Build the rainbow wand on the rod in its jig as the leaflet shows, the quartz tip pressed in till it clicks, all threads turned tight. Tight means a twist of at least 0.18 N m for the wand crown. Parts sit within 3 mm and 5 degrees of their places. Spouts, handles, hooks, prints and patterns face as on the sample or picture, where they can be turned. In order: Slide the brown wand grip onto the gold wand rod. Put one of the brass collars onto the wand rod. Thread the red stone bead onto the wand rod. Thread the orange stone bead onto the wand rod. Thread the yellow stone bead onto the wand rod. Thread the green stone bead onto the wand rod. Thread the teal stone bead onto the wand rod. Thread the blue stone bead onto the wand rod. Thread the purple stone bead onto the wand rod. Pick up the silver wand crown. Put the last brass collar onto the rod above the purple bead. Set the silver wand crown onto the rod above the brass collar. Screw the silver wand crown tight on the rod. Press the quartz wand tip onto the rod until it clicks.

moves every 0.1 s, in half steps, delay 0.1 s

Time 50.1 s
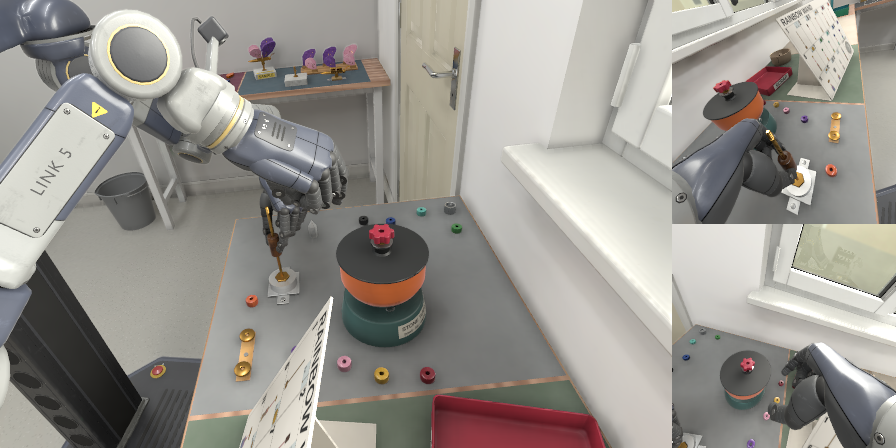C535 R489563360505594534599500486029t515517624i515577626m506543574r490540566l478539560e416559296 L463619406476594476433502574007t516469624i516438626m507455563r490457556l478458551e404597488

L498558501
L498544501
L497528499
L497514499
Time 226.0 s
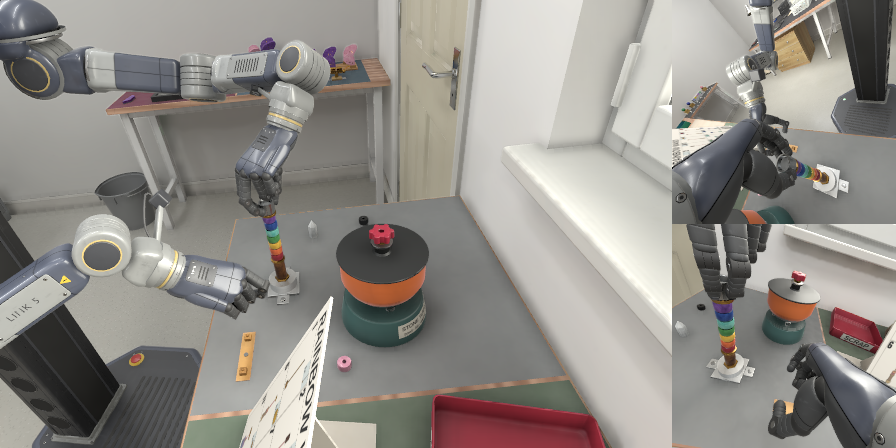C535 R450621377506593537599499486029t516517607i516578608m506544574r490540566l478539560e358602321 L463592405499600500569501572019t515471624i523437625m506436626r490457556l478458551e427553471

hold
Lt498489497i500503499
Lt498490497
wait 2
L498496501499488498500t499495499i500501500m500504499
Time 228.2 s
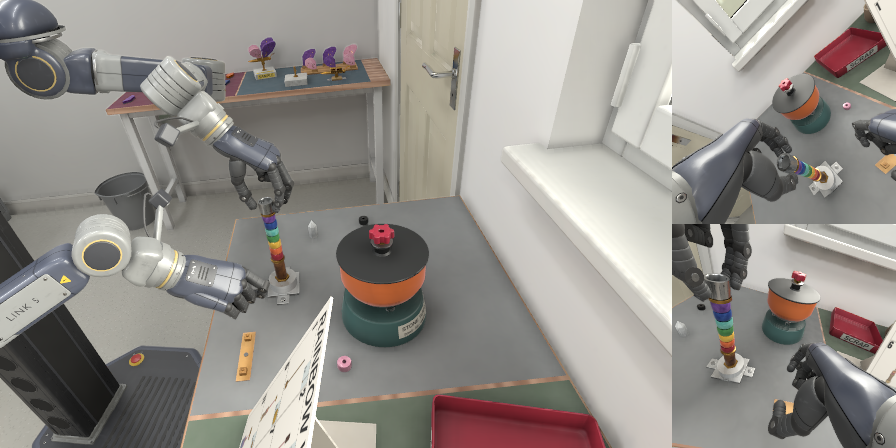C535 R450621376506593537599499486029t516517607i516578608m506544574r490540566l478539560e359602321 L462592405500600499400500498030t515476624i524431626m507431626r490459564l478460558e425558479

L498500501501474502500
hold
Ll500501501
hold
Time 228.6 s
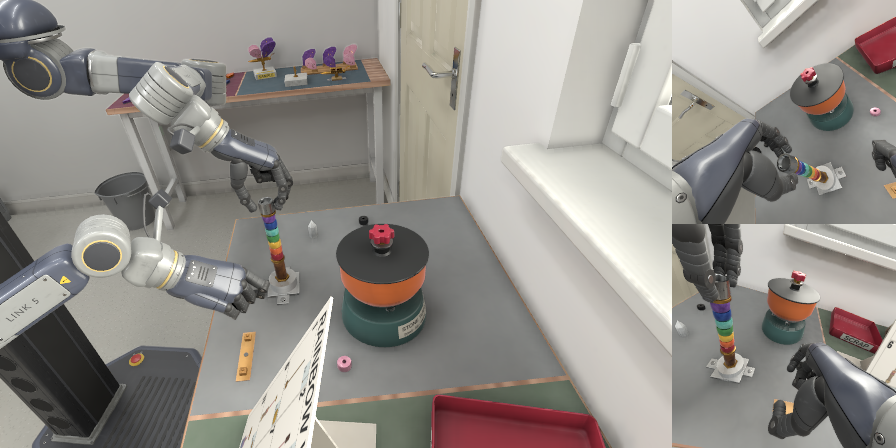C535 R450621377506593537599499486029t516517607i516578608m506544574r490540566l478539560e358602321 L463592405500600500402500480030t515476624i524431626m507431626r490459566l479460559e426557476

hold
hold
L498500501
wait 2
Lt500498500i500504500m500503500
L497500499500504500500t500496500i500506500m500506500
L497500499500510500500
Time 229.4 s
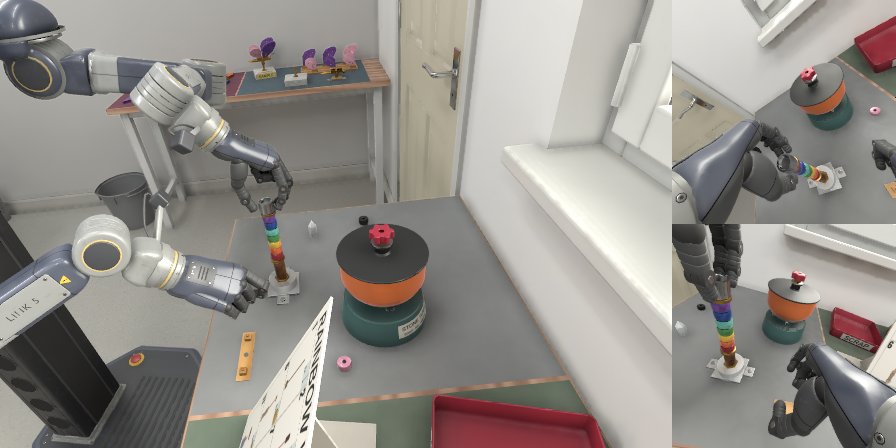C535 R450621377506593537599499486029t516517607i516578608m506544574r490540566l478539560e358602321 L463592405500600500402500481027t515475624i524433626m507432626r490459566l479461560e426557476

L496500502500516500500t500496500
L497498504500528500500i499503499m500503498
L498498501500544500500t501489497i499506498m499506497r500500498l500499498
L498500501500562500500t501482494i498510497m499509496r500500497l501500497e482502557
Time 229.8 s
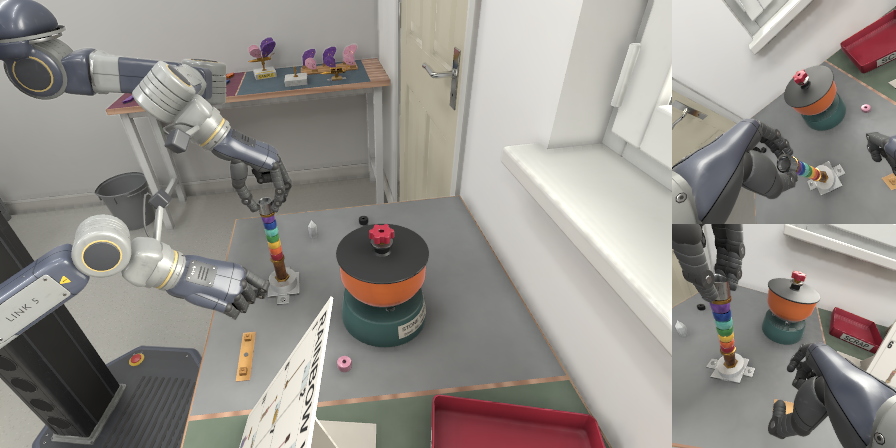C535 R450621376506593537599499486029t516517607i516578608m506544574r490540566l478539560e358602321 L462592405500600500400500498021t516473625i524437626m507436625r490460566l479461559e424558482

L498498501499576498500i499509497l501499497
L497498504499582498500t500484495r500500497l501499497
L496498502498584501500r500500497e476508549
L498496501498582501500t500485496l500500498
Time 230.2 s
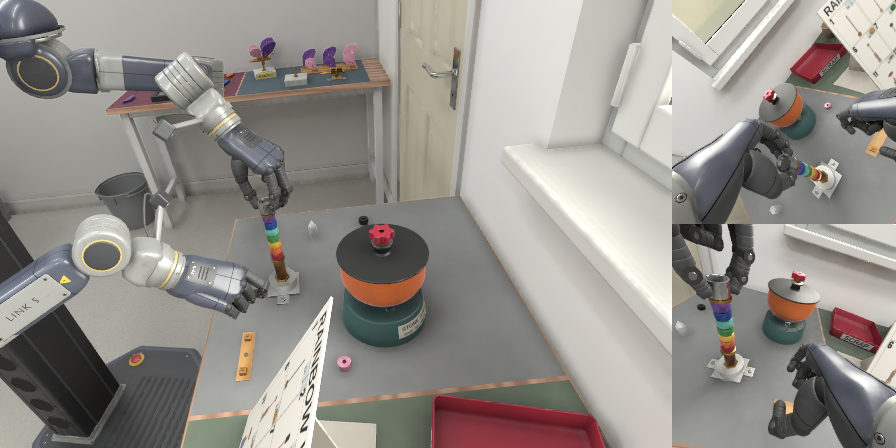C535 R450621377506593537599499486029t516517607i516578608m506544574r490540566l478539560e358602321 L462593405500600500415500553019t516471624i524438625m506436625r490459562l479460556e419559494

L500496500500580500500t500486496m500508498r500500497l500500498
L500496500499570498500
L498496501499554498500t499486496i498508498m500507498r500499497l500499498
L498496501500530500500t499487496i499507498l500499498e503498496
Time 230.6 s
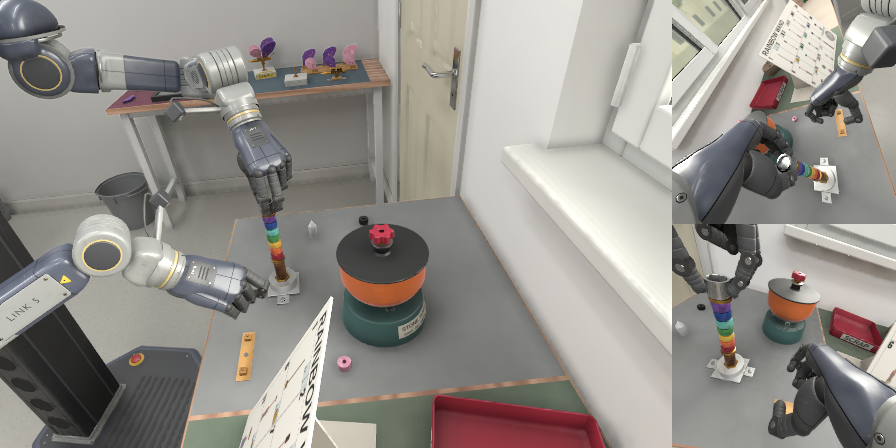C535 R450621377506593537599499486029t516517607i516578608m506544574r490540566l478539560e358602321 L463592405500600500455500589019t516471624i524438625m506437625r491460559l479460553e418561496

L497498499500512500500t499488497m500506498r499499498
Lt499489497i499506498m500505498r499499498
Lt498490497l500499499
L496498502500498500500t499493498i499504499m500503499
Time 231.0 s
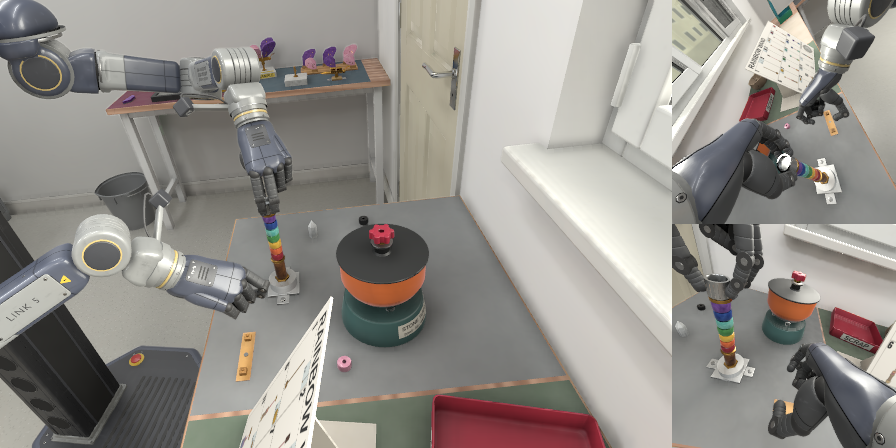C535 R450621377506593537599499486029t516517607i516578608m506544574r490540566l478539560e358602321 L463592405500600500464500593019t516472624i524438625m506437625r490458557l478459552e418560496

L496498502500488500500t500497500i500501500m500501500r500500501
L498498501500474500500t501500500i500499500m500499500l500501501
L498498501500454500500t501502500i500498500m500498500
L498498501500434500500t501503500i500497500m500497500
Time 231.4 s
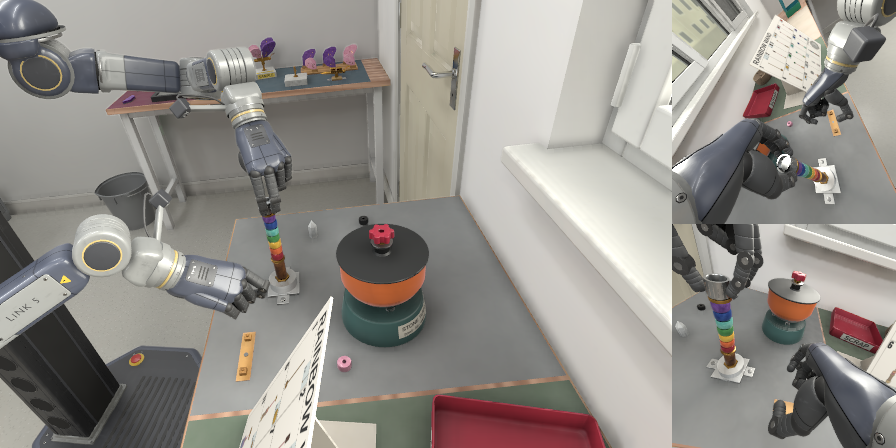C535 R450621377506593537599499486029t516517607i516578608m506544574r490540566l478539560e358602321 L463592405500600500451500587022t515473624i524437626m506435626r490458557l478459552e417560497

L497498499502416499500t500504500i500496500m500497500e509510475
L496500497501404502500
L496500497500398500500t500501500i500497500m500497500
L497500499502398499500t500499500i500497500r500500502l501500502e534482423
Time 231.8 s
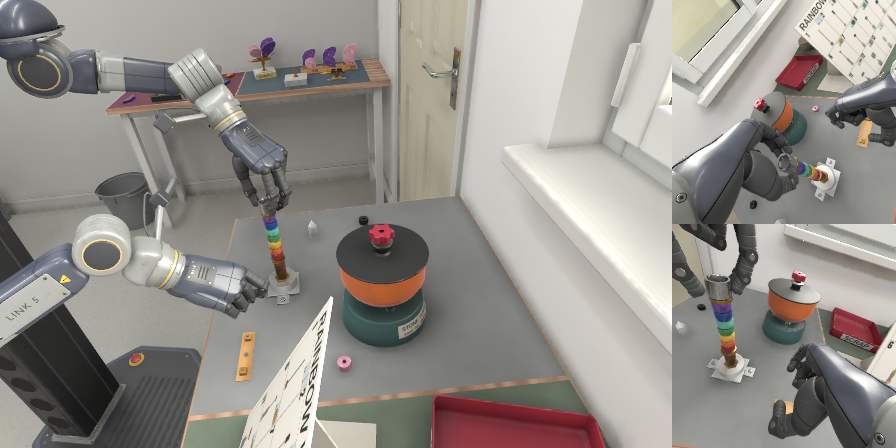C535 R450621377506593537599499486029t516517607i516578608m506544574r490540566l478539560e358602321 L462592405500600500408500539029t516477624i524433625m506432626r490458557l478459552e421561488

L497498499502412499500i500498500r500500504l500500503e531476430
L497498499500434500500r500501503l500501503
L497500499500464500500t499500500m500500499r500503504
L498500501502488499500r500502504l501502503
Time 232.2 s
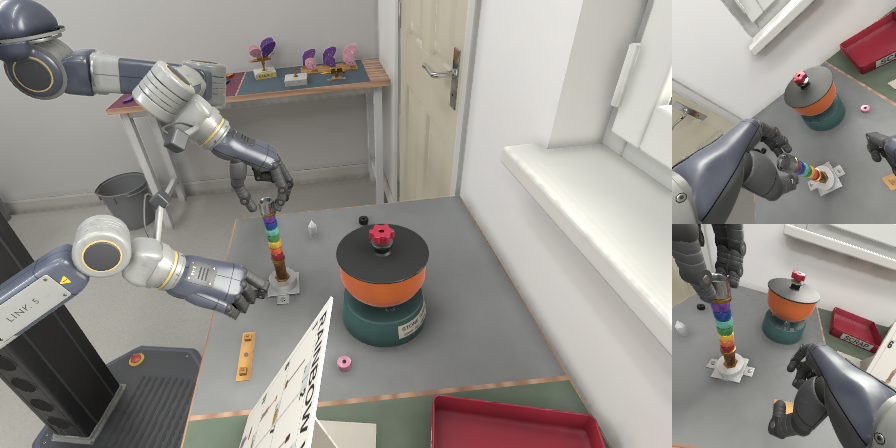C535 R450621376506593537599499486029t516517607i516578608m506544574r490540566l478539560e359602321 L462592405500600500402500483030t516476624i524431625m506430626r490459561l478460555e425558476

Ll501501503
L496498502500500500500l501501503
Lr500499501
Lt500497500i500504500m500503500r500499502l500500502
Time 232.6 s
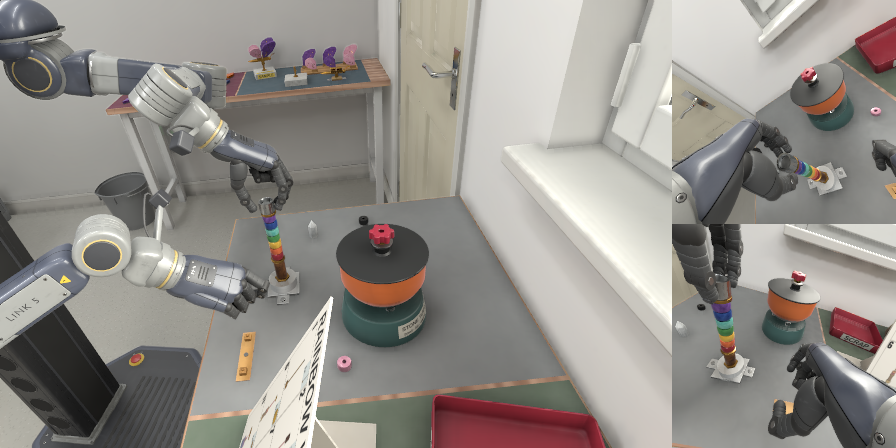C535 R450621377506593537599499486029t516517607i516578608m506544574r490540566l478539560e359602321 L462592405501600500402501480030t515476624i524431625m506430625r490461565l479461558e426558476

Lt500490500i500505500m500511500
Lt500490500i500506500
Lt500495500i500506500m500505500
Lt500498499i499501500m500501499
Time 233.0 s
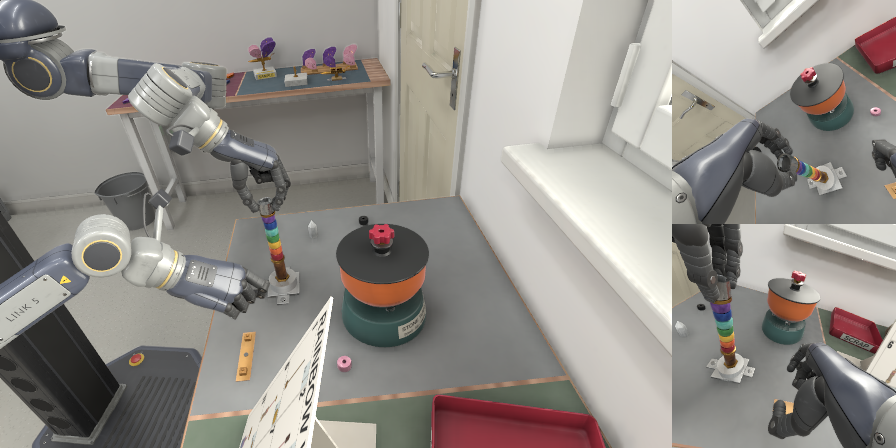C535 R450621377506593537599499486029t516517607i516578608m506544574r490540566l478539560e359602321 L462592405501600500402501480021t515472625i524436626m506436626r490460566l478461560e426558476

Lt501487496i499505498m500506497r500500499l501500499
Lt502476492i498509497m500511495r500500497l501500497
Lt502476492i498510497m500512495
Lr500500497
L498498501m499513495r500500497l501500497
hold
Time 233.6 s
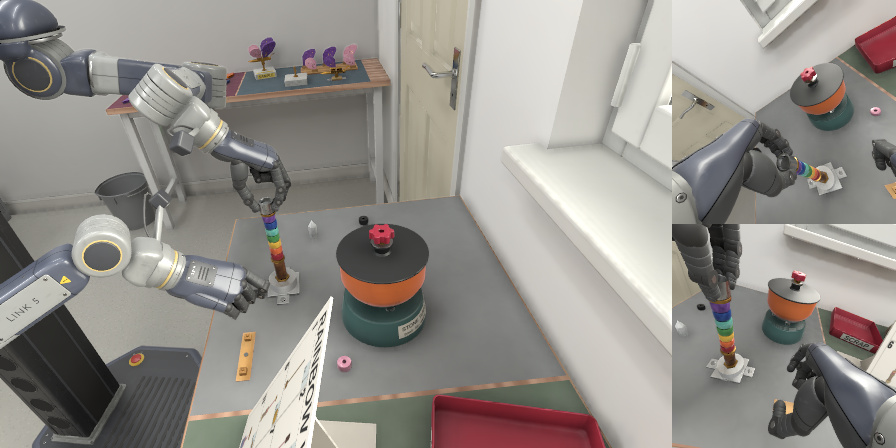C535 R450621377506593537599499486029t516517607i516578608m506544574r490540566l478539560e359602321 L462592405501600500402501480019t515470624i523437625m506435626r490460563l479461557e426558476

Lr500500497
Lr500500497l500500498
hold
hold
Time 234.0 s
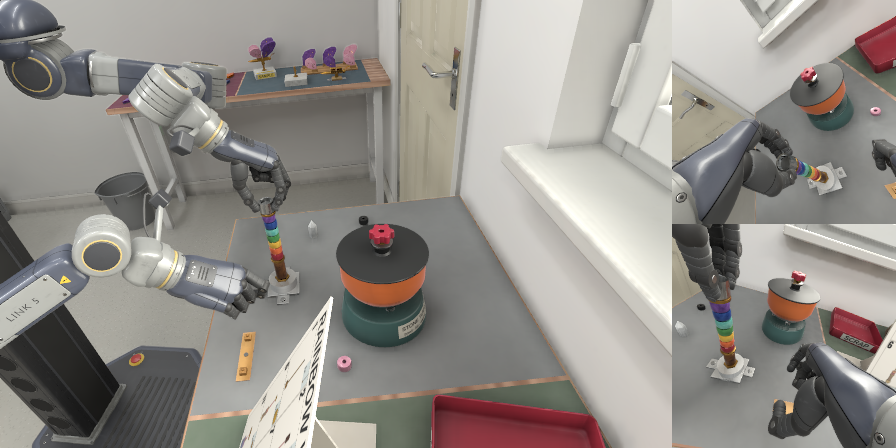C535 R450621377506593537599499486029t516517607i516578608m506544574r490540566l478539560e359602321 L462592405501600500402501480019t515470624i523437625m505436626r490460559l479461554e426558476

L498498501500516500500t501479493r500499498l500499498
L498498501500530500500
L496498502500536500500e492496536
L496498502500538500500r500499499l500499499
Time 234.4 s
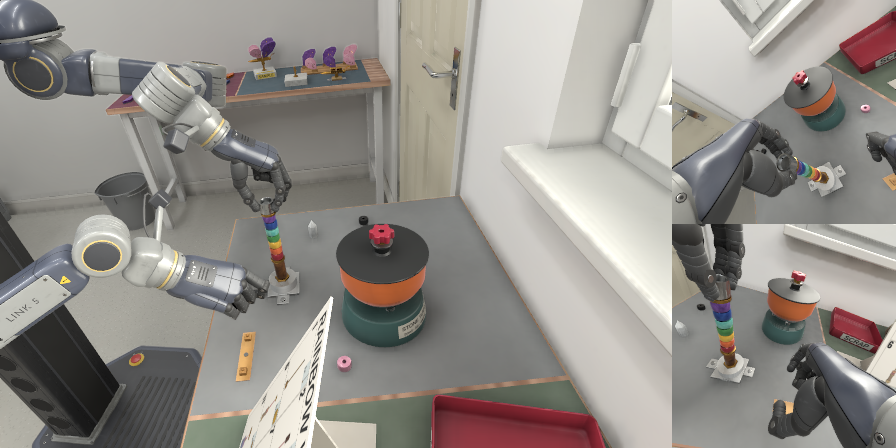C535 R450621377506593537599499486029t516517607i516578608m506544574r490540566l478539560e358602321 L462592405501600500400501498018t516470625i523436626m505437625r490459558l479460552e424558481

L498498501500536500500
L497498499498536501500t499478493m501511496
L498498501498536501500t499477492i499510496r499499499l500499500
L498498501500536500500i499511496m500511495
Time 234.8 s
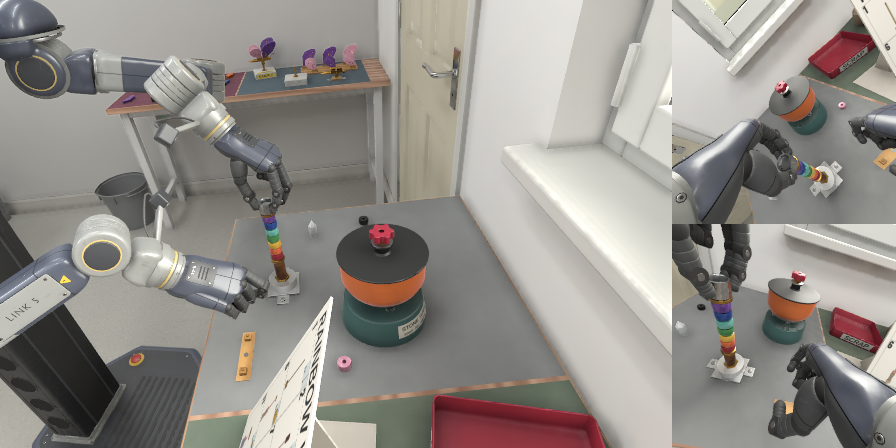C535 R450621377506593537599499486029t516517607i516578608m506544574r490540566l478539560e358602321 L463592405500600500403500526019t516470625i523436625m506437626r490458557l478459551e422559488

L498498501500536500500r499499499e491498525
L497498499500538500500t499476492m499512495r500499499
L498498501500538500500t499475491
L498498501500536500500m500512495
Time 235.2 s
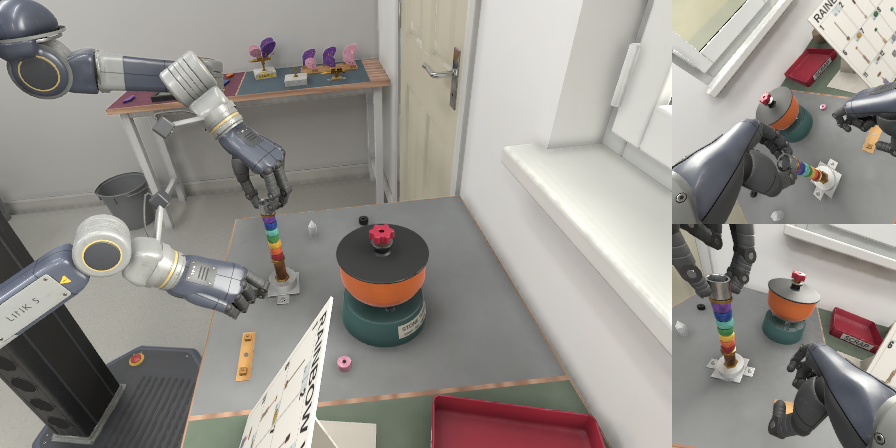C535 R450621377506593537599499486029t516517607i516578608m506544574r490540566l478539560e359602321 L463592405500600500415500552018t516470625i524437625m505437625r490457556l478458551e419559493

L498498501500536500500t499474490i498512496
L498498501500534500500m500513494
L498498501500520500500t499473489e496500509
hold
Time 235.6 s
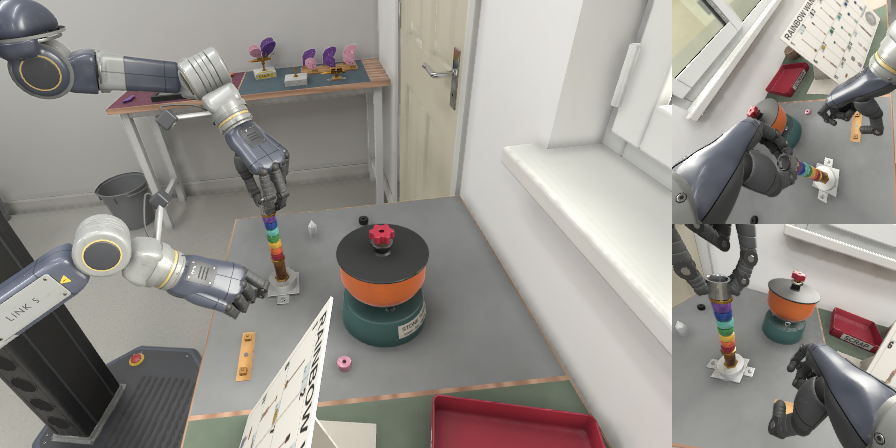C535 R450621377506593537599499486029t516517607i516578608m506544574r490540566l478539560e358602321 L463592405500600500428500570018t516470624i524437625m505437625r490457556l478458551e418560496

L497498499500502500500t499471489i498513496m500514494
Lt500470488i498514495
hold
L498498501500502500500t500471488
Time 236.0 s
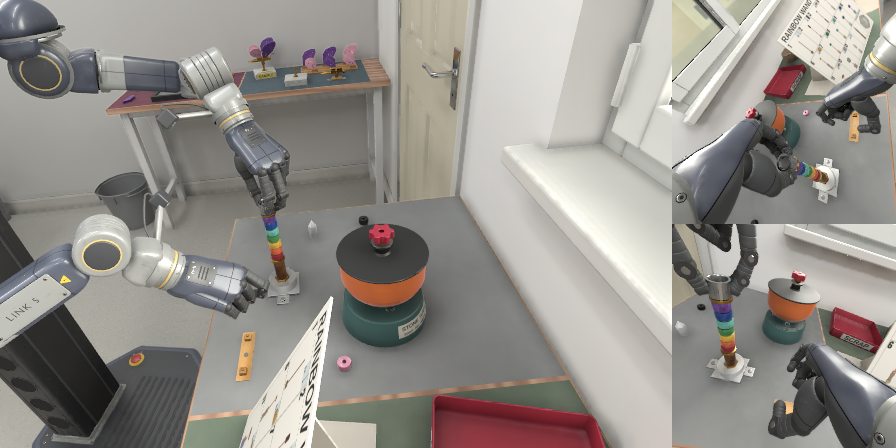C535 R450621377506593537599499486029t516517607i516578608m506544574r490540566l478539560e358602321 L463592405500600500429500570018t515470624i524437625m505437625r490457556l478458551e418560496

L498498501500512500500
L498498501500522500500
L498498501500526500500
L497498499500528500500
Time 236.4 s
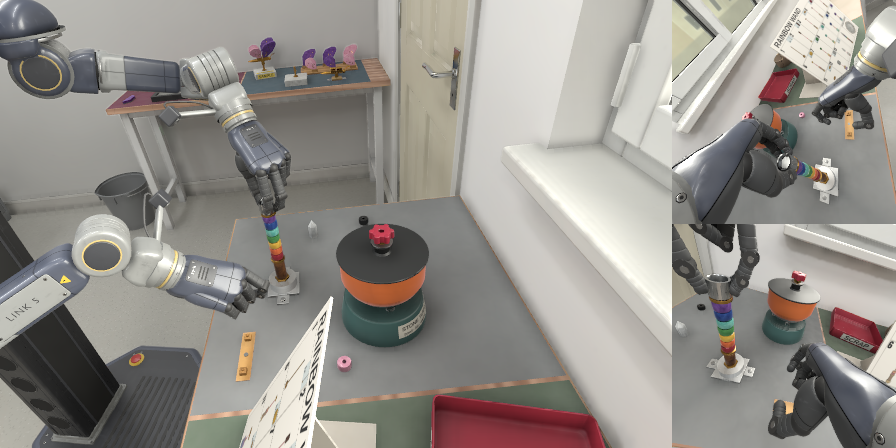C535 R450621377506593537599499486029t516517607i516578608m506544574r490540566l478539560e358602321 L463592405500600500439501579018t515470624i524437625m505437625r490457556l478458551e417561496

L497498499500528500500e502496499
L497498499500526500500
L498498501500516500500t499472489i498513496
hold
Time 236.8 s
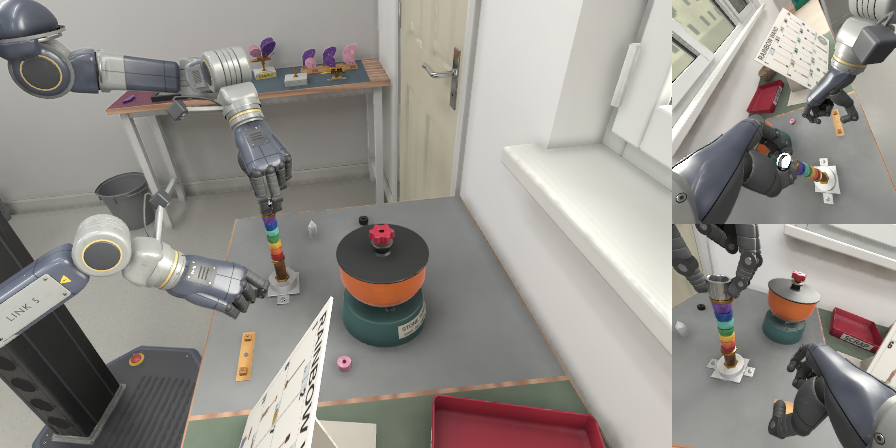C535 R450621377506593537599499486029t516517607i516578608m506544574r490540566l478539560e358602321 L463592405500600500453501588018t515470624i524437625m505437625r490457556l478458551e417561496

hold
L497498499500512500500
L497498499500524500500
L498498501500528500500
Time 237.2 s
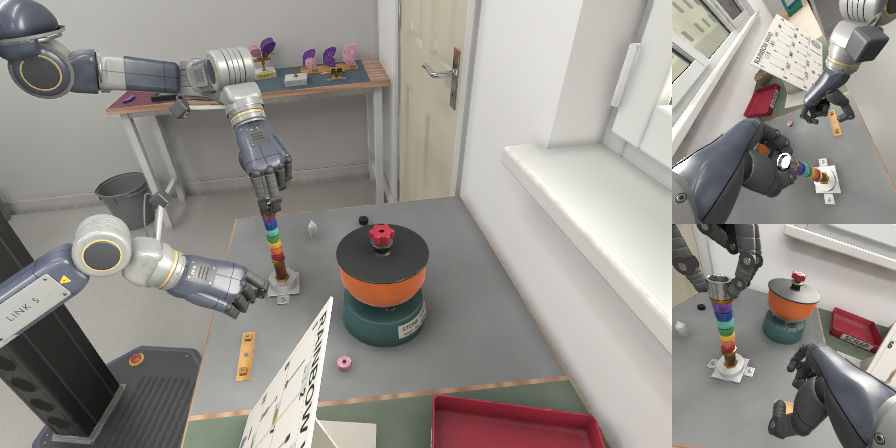C535 R450621377506593537599499486029t516517607i516578608m506544574r490540566l478539560e358602321 L463592405500600499461501592018t515470624i524437625m505437625r490457556l478458551e418561496

L498498501500528500500
L497498499500528500500
L496498500500526500500t498473489m500513494
L497498499500516500500
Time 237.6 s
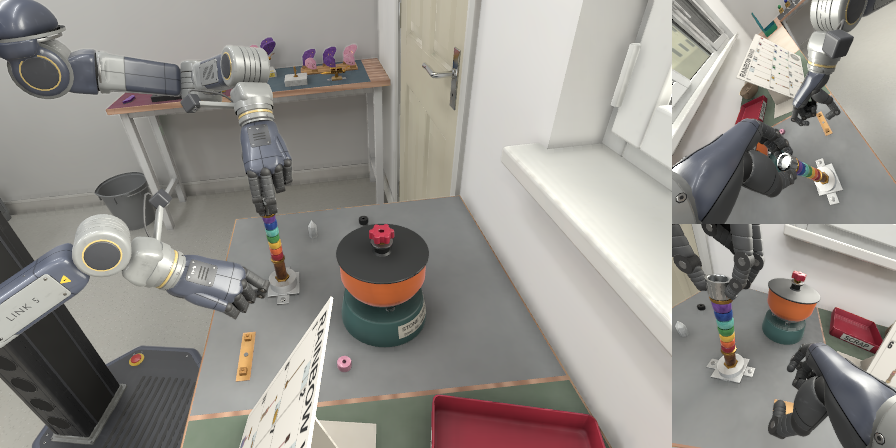C535 R450621377506593537599499486029t516517607i516578608m506544574r490540566l478539560e358602321 L463592405500600499481501598018t515470624i524436625m505437625r490457556l478458551e418562493

hold
hold
L498498501502512499500
L498498501502524499500
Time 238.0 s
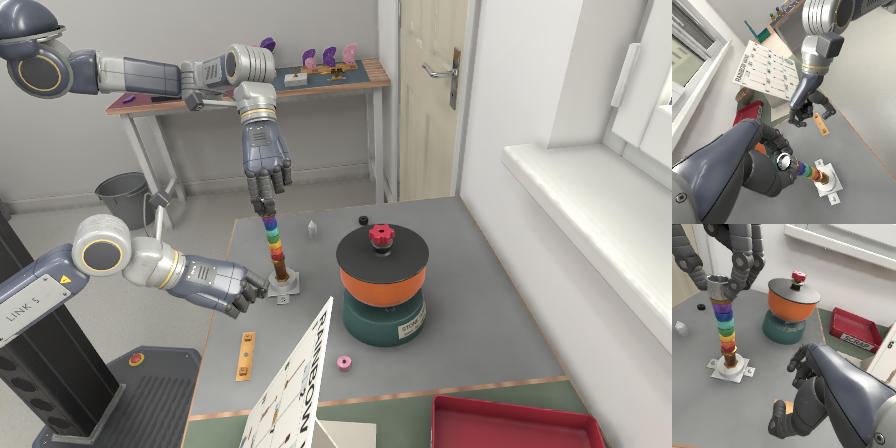C535 R450621377506593537599499486029t516517607i516578608m506544574r490540566l478539560e358602321 L463592405500600499486501599018t515469624i524437625m505437625r490457556l478458551e419562492

L497498499500528500500e511490483
L497498499500528500500
L497498499500528500500
L497496499500526500500
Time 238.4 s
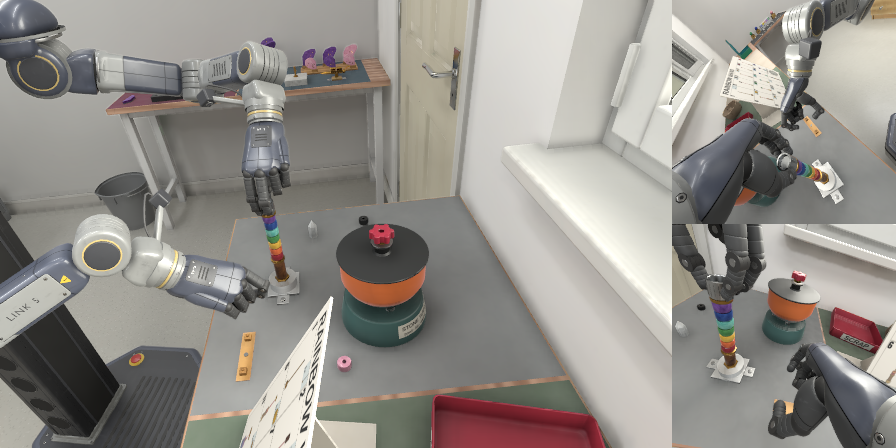C535 R450621377506593537599499486029t516517607i516578608m506544574r490540566l478539560e358602321 L463593405500600499507501600017t516469624i524437625m505437625r490457556l478458551e421560489

L498496501500516500500
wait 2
Lt497474490
hold
L496496500502502499500
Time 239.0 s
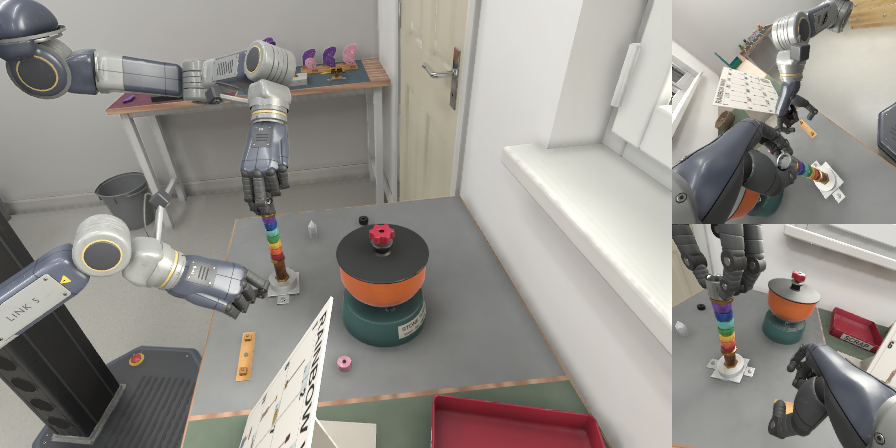C535 R450621377506593537599499486029t516517607i516578608m506544574r490540566l478539560e358602321 L463592405500600499514501599017t516469624i524437625m505437625r490457556l478458551e422560488

hold
hold
hold
L498496501500512500500
L498496501500524500500
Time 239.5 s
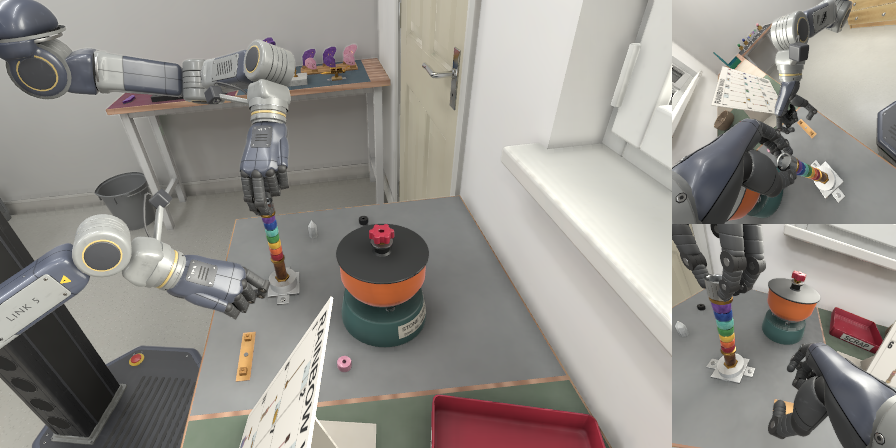C535 R450621377506593537599499486029t516517607i516578608m506544574r490540566l478539560e358602321 L463592405500600500515500599017t516469624i524437625m505437625r490457556l478458551e422560487

L497496499500528500500
L497496499500530500500t496474490m501513495
L497496499500530500500
L496496500500526500500
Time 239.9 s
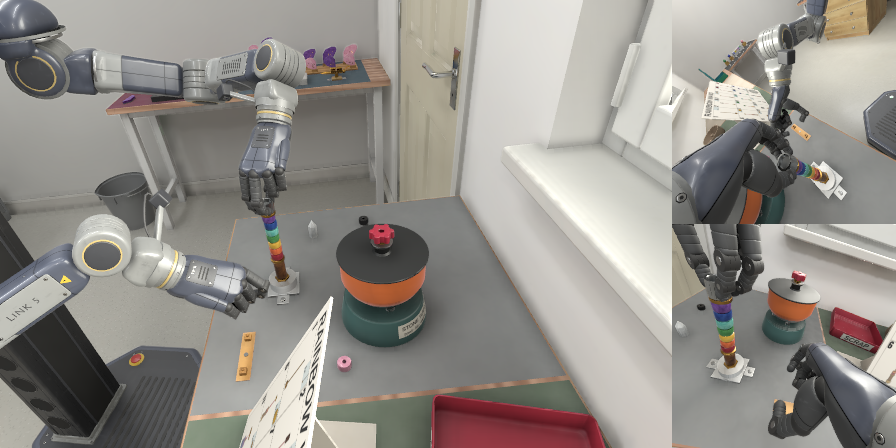C535 R450621377506593537599499486029t516517607i516578608m506544574r490540566l478539560e358602321 L463592405500600500536501593018t515469624i524437625m506437625r490457556l478458551e424558482

L496496500500516500500
hold
Lt495475490i498512496m500512495
hold
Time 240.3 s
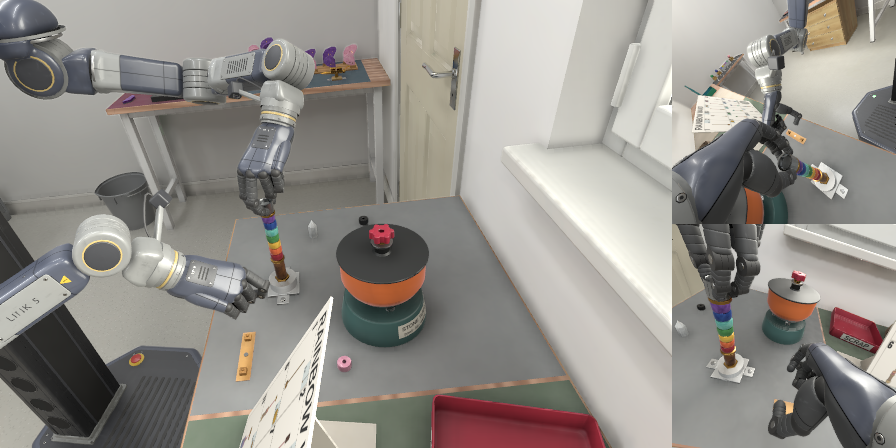C535 R450621377506593537599499486029t516517607i516578608m506544574r490540566l478539560e358602321 L463592405500600499544501590018t515470624i525437625m506437626r490457556l478458551e425558480

L496496500500504500500
L497496499500512500500e507486487
L497496499502522499500
L498496501502526499500
L496496502500528500500
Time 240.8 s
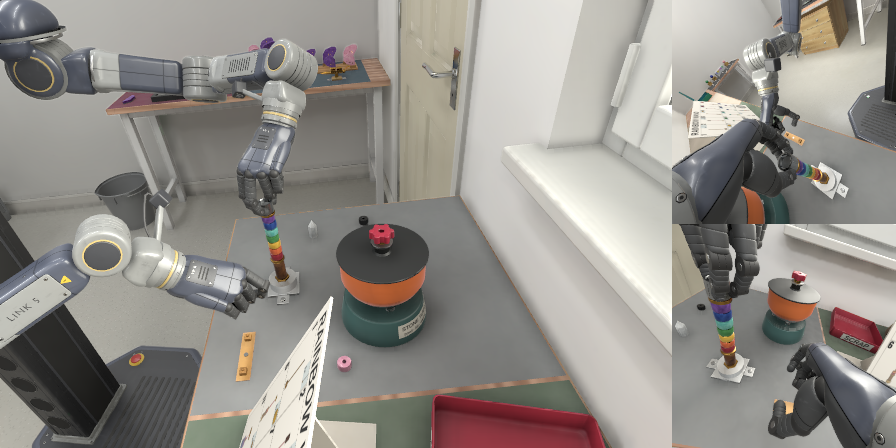C535 R450621377506593537599499486029t516517607i516578608m506544574r490540566l478539560e358602321 L463592405500600500553500585018t515470624i525436625m506437626r490457556l478458551e426555476

L496496502500528500500
L496496500500526500500t502477492i497514495m500509496
L498496501500516500500t511489497i497510497m499504498l500500499
Li498507498
